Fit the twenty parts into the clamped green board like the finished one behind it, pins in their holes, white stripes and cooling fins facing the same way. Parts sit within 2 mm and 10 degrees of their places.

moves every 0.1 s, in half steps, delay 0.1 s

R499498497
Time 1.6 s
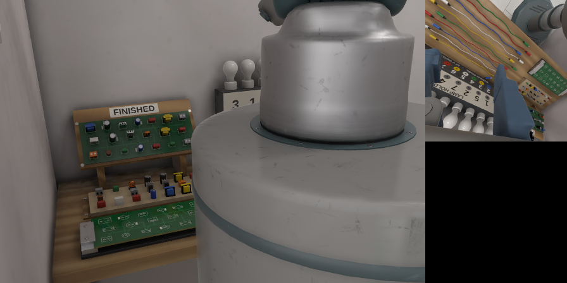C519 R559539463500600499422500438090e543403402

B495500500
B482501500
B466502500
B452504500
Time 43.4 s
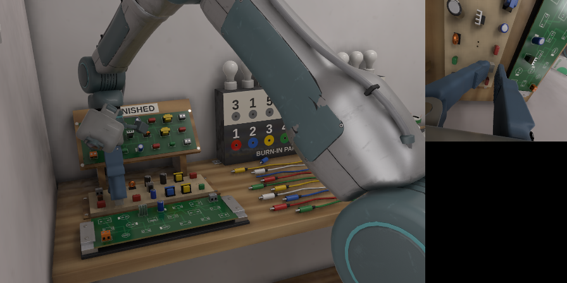C519 R446594434508597479532477408015e496487384

hold
hold
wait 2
R501506498
R501514498502498501500
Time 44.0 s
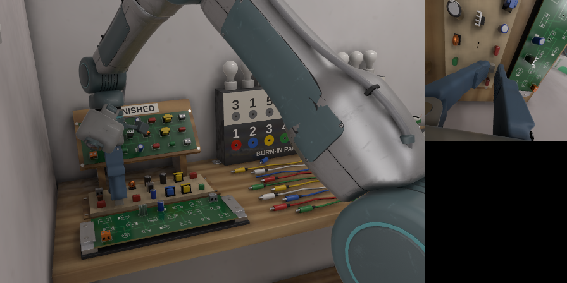C519 R446595434508597479531477408015e496487384

R501518498
R501514498
R501508498
R501504498
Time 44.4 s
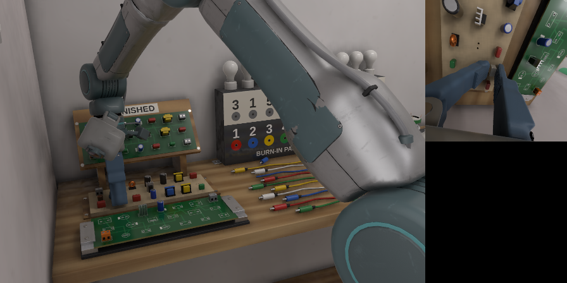C519 R446598434508598479532478408015e496488385

hold
R503498499500500500491
hold
hold
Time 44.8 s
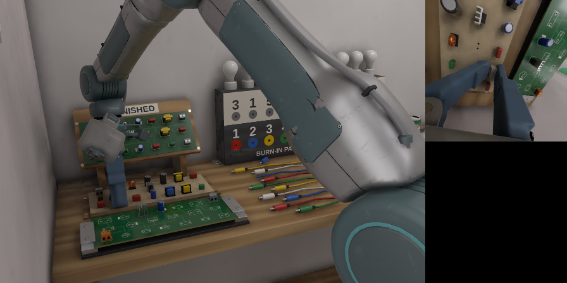C519 R446599434508598479532478408012e496489385

hold
R501498498
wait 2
R501490498
R501482494
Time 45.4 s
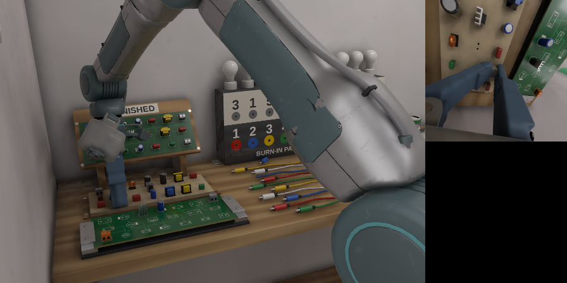C519 R446599434508598479532478408010e496489385

R502476476
R504478454
R504484430
R504490414500502500500
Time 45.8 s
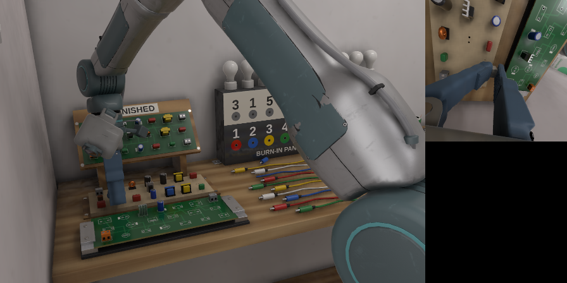C519 R446595428507598480532478408010e497485382

R506496406
R506498411
R506502430
R504502454
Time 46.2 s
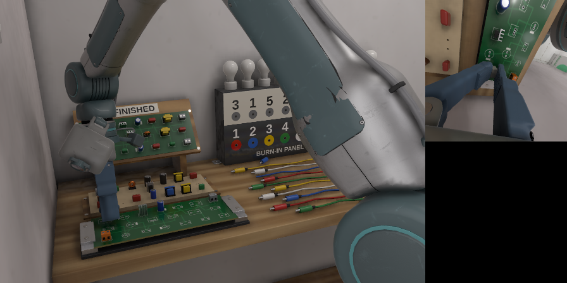C519 R447595411507598480531479407010e499477372

R502502476
R501498491
hold
hold
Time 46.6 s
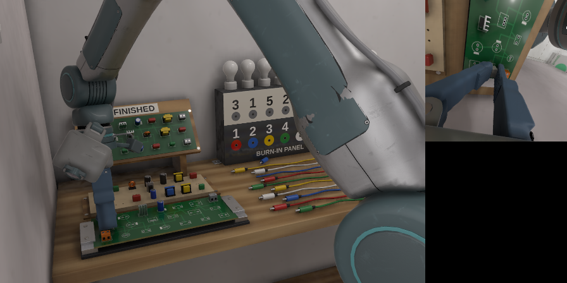C519 R447595406507598479531478408010e499475369

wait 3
R503498499500502500500
R503500499
R503504499502502501500
R503508499
hold
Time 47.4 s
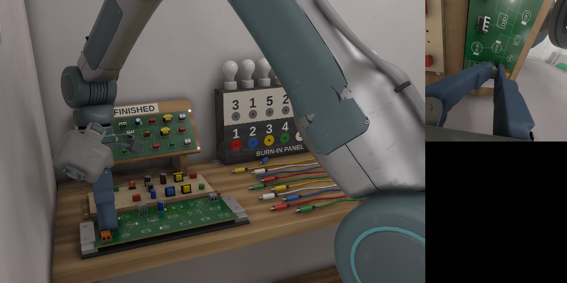C519 R447596406507598480530478407010e499475369

hold
R500498500
hold
hold
R503500499500500500510
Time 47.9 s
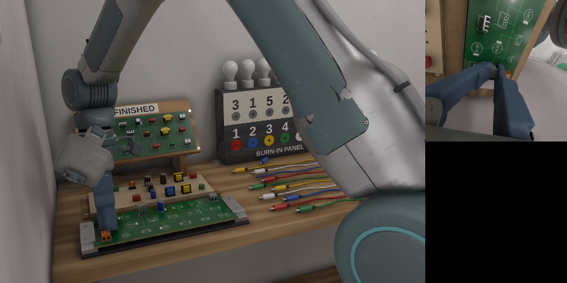C519 R447597406507598480530479407010e499476369

R503502499500500500504
hold
hold
hold
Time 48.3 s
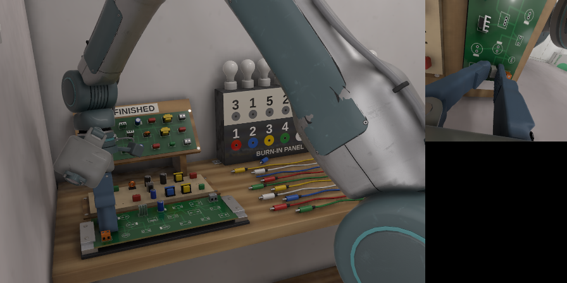C519 R447598406507598480530479407014e499476370

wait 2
R502492497
R502486497500502500500
R503478499500504500500
R504472505498510499500
R505472515497524501500
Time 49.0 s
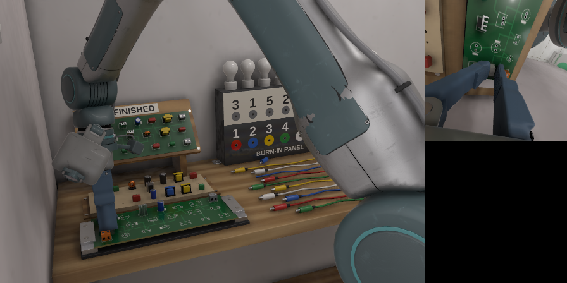C519 R447596406507598480529479407014e499475369

R507476523497540501500
R512484535496560500500
R515490546496576500507
R518494557495594501500
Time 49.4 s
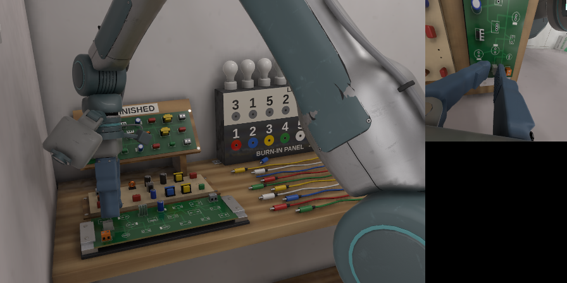C519 R448591410501597477504477403014e503474370

R518496564494606503500
R520496572493616505500
R520498577494618506500
R522498578498620508500
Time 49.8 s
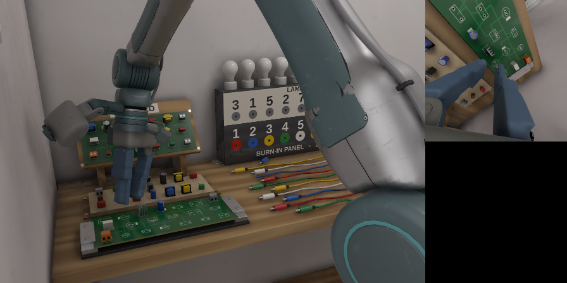C519 R452591423483596477441472425021e509474376

R522496578499618509500
R522496578501620510500
R524496579502618508500
R524496574503612506500
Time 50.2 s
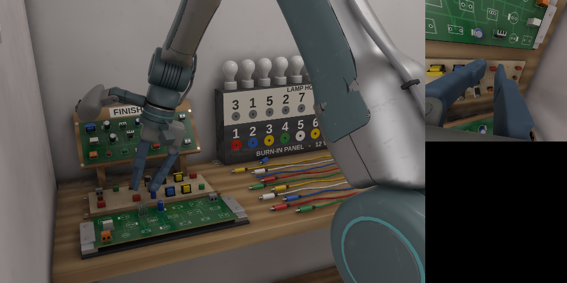C519 R456591439467594496406466493021e516472377

R523496571506606506500
R521496563506594506500
R517496554507582504500
R517496547508572502500
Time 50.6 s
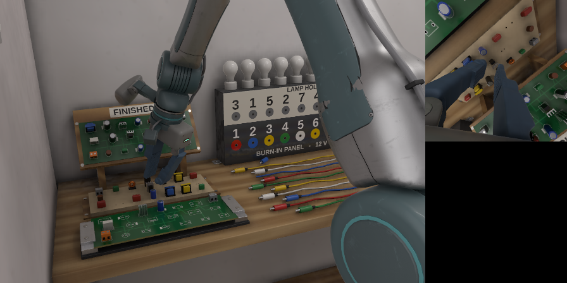C519 R461591453470593522427462557021e518471376

R513498540506564501500
R513496533506554501500
R509496524504540500500
R506496513503526499500
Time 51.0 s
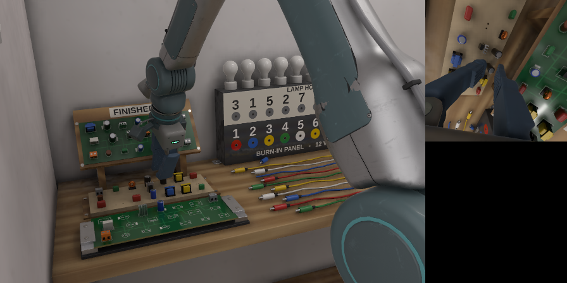C519 R464591462482591537460459582021e515472376

R503498506
hold
hold
hold
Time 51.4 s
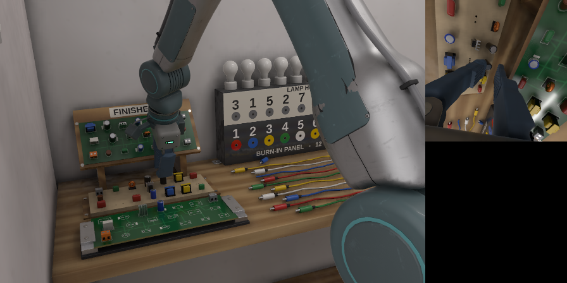C519 R465590465486591539470458586021e514472377

hold
hold
R500498496
hold
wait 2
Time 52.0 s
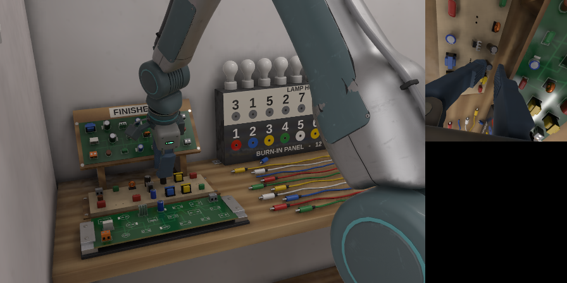C519 R465591464487591539470458586021e514472376

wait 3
R501508498
R501516498
R501520498
R501514498
R501508498
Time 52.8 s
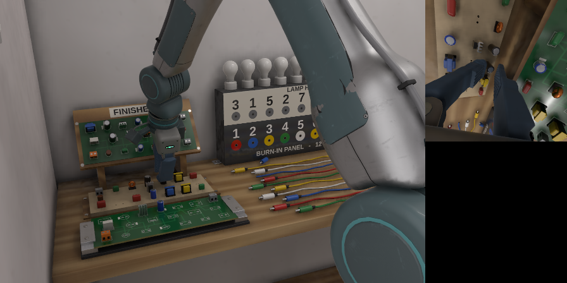C519 R465593464487591539470458586021e513473378

R501504498
hold
hold
R499496497500502500490
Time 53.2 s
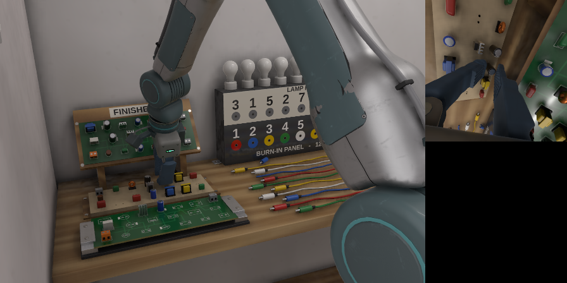C519 R465595464487591539470458586021e513474378

hold
hold
R501498498
hold
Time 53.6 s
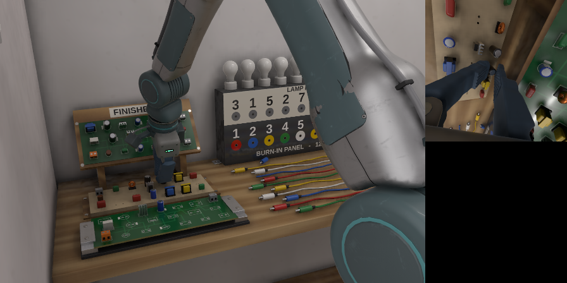C519 R465595464487591540471458586015e513474378

hold
R501492498500500500495
R501486498500498500500
R500476496500492500500
R499470490500484500500
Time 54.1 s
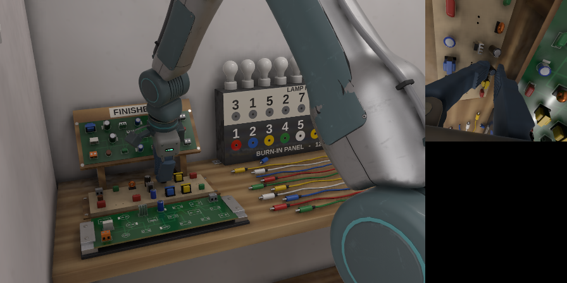C519 R465594464487591539470458586014e513474378

R494468483502470501500
R491472476502456501500
R489478471500444500500
R490486466498438499500
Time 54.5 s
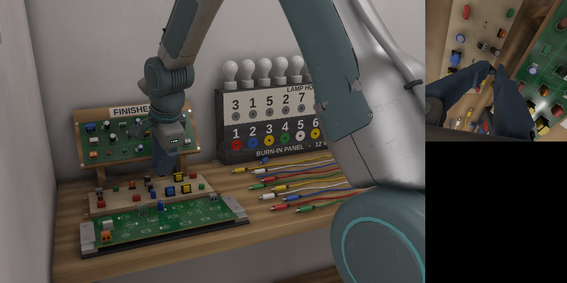C519 R464589461479591537454458578014e516470375

R487494462497430501500
R484498456499424502500
R484498451499416502500
R484498444500406500500
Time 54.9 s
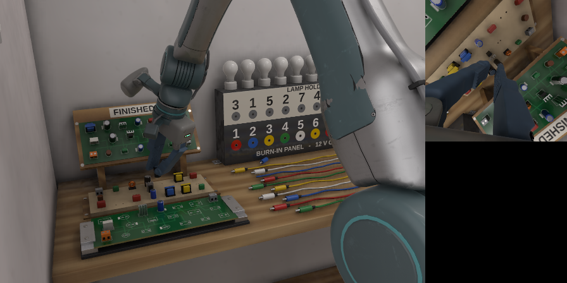C519 R460587453464591520421458544014e520469375

R483498439498394499500
R483498434497384501500
R482498432497380501500
R487498432497380501500
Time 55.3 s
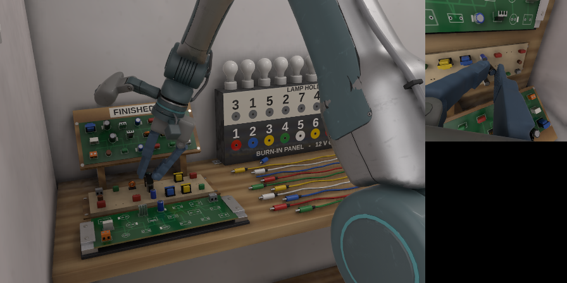C519 R457587443459591495410459489014e519472378

R489498431498380499500
R490498434498382499500
R492500435498382499500
R493502440499388497500
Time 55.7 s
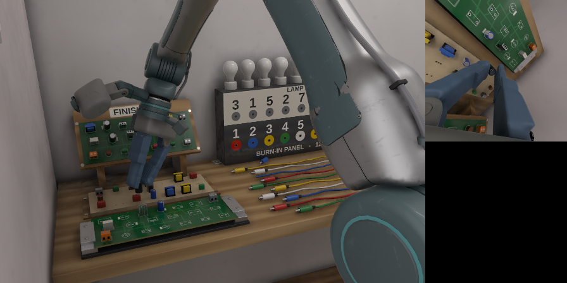C519 R454587430475591467446458427014e512477383

R495504449501400498500
R496510459501416498500
R499514467500432500500
R500516477498452499500
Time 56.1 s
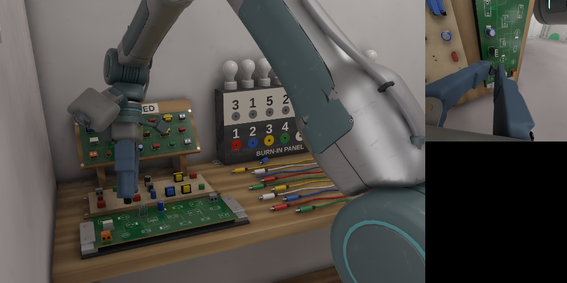C519 R453588420502591459506459409014e503481382

R500512484498470499500
R501506491501484498500
hold
hold
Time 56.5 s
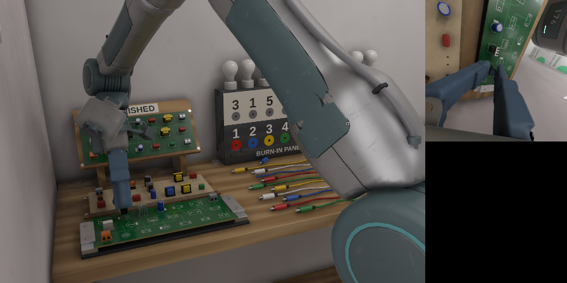C519 R453591416513591460528458414014e498483381

hold
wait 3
R502498501
hold
hold
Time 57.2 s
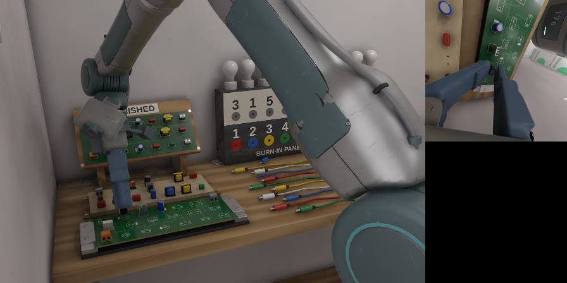C519 R453591416514591461529458414014e498483381

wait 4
R501500498
R503502499
R504506498
R503508499
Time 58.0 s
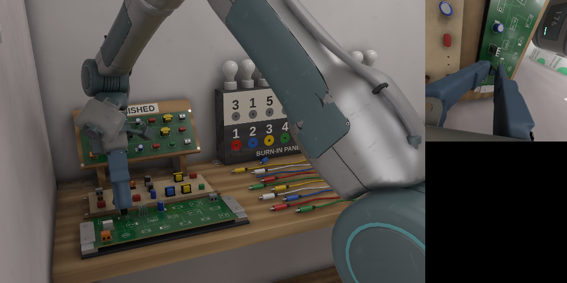C519 R453591416514591461529458414014e498484381

hold
R501500498
hold
hold
